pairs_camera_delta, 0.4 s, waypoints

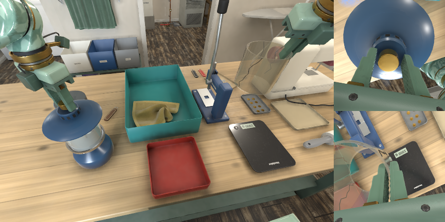R 319 -152 412, 4 35 93, 100 5 -7, 5. L -277 -20 421, 0 70 72, 90 31 -31, 38. Base. Head -14 46. Camera 553, 0 -70 -72

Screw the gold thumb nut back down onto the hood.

R: position x=-1 y=-1 z=-1 rotation rx=+0.0 ry=-0.6 rz=-0.3 grip=-5 | L: rotation rx=-0.1 ry=-35.2 rz=-36.2 | base forward=+0 left=+0 turn_left=+0.0
